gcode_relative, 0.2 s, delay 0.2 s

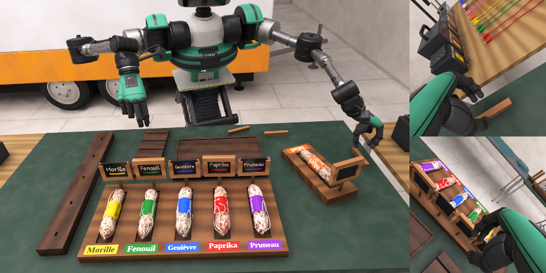R 526 -324 1049, 0 0 -100, 100 -2 0, 24, tips 15 27 124, 23 67 126, 6 66 125, -10 40 66, -22 39 60. L 668 387 883, 0 0 -100, -21 -98 0, 34, tips 15 -23 125, 24 -71 126, 7 -71 125, -10 -40 66, -21 -39 60. Base. Camera 1283 -312 1485, -80 18 -57, 26 96 -5

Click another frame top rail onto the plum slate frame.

T1 G91 G1 X0.0 Y0.0 Z0.0 A0.0 B0.0 C0.0 S24.0
T2 G91 G1 X0.0 Y0.1 Z-17.0 A0.0 B0.0 C0.0 S21.9
T2 M100 (thumb) 0.5 -7.6 -2.0
T2 M100 (index) -1.0 2.6 -1.5
T2 M100 (middle) -0.5 2.0 -1.5
